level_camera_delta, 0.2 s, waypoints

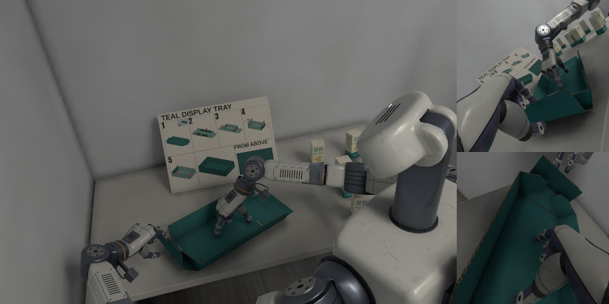R -94 976 988, -1 100 1, -91 -1 -41, 75, tips 15 -15 121, 15 105 124, 6 44 74, -10 40 66, -21 39 60. L -294 884 846, 33 84 44, -51 54 -67, 23, tips 15 -19 125, 15 -70 125, 6 -43 74, -10 -40 66, -21 -39 59. Base. Camera 987, -6 56 83, 99 11 0

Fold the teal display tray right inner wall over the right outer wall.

R504523500499499499485t499507502i503486503m500500500r500499500l500500500 L489511498501500499499t500498500i499497500m500500500r499500500l500500500
